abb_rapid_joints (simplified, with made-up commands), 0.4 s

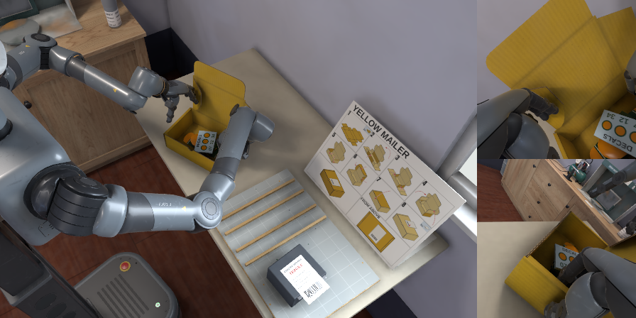R joints 43 29 -37 69 83 -81 -77, 586 -111 891, 2 0 -100, -25 97 -1, 3, tips 17 34 123, 24 53 125, 6 53 123, -13 52 121. L joints 52 51 -71 119 28 -81 88, 550 78 1004, 1 0 -100, -99 -11 -1, 96, tips 16 13 122, 29 -104 124, 6 -107 125, -18 -107 121. Torso joints 756. Base. Camera 21 -731 2019, 41 42 -81, 71 -70 0
T_ROB_R: MoveAbsJ [42.9,29.1,-37.0,69.3,82.9,-80.9,-77.1], v10, fine, tool0;
T_ROB_R: g_MoveTo 3.0;
T_ROB_R: Set_thumb [17.0,33.5,123.2];
T_ROB_R: Set_index [24.0,53.1,124.6];
T_ROB_R: Set_middle [5.6,53.0,123.5];
T_ROB_R: Set_ring [-13.0,52.0,121.4];
T_ROB_L: MoveAbsJ [52.1,51.3,-70.6,118.7,27.6,-81.0,88.1], v10, fine, tool0;
T_ROB_L: g_MoveTo 96.0;
T_ROB_L: Set_thumb [16.5,13.1,121.8];
T_ROB_L: Set_index [28.8,-103.9,124.2];
T_ROB_L: Set_middle [5.6,-107.0,124.7];
T_ROB_L: Set_ring [-18.0,-107.0,121.0];
Set_torso [756.4];
Set_base [0.0,0.0,0.0];

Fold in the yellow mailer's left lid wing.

T_ROB_R: MoveAbsJ [43.0,28.1,-37.5,66.6,83.0,-80.3,-78.7], v30, fine, tool0;
T_ROB_R: g_MoveTo 0.0;
T_ROB_R: Set_thumb [21.6,66.9,107.9];
T_ROB_R: Set_index [22.0,33.9,115.4];
T_ROB_R: Set_middle [5.6,44.8,119.5];
T_ROB_R: Set_ring [-12.1,46.5,119.0];
T_ROB_L: MoveAbsJ [50.3,53.7,-70.0,121.9,27.6,-80.5,88.3], v50, fine, tool0;
T_ROB_L: Set_thumb [16.6,12.7,121.8];
T_ROB_L: Set_index [30.0,-112.9,119.8];
T_ROB_L: Set_middle [5.6,-106.7,124.8];
T_ROB_L: Set_ring [-17.6,-106.5,121.0];
Set_torso [755.5];
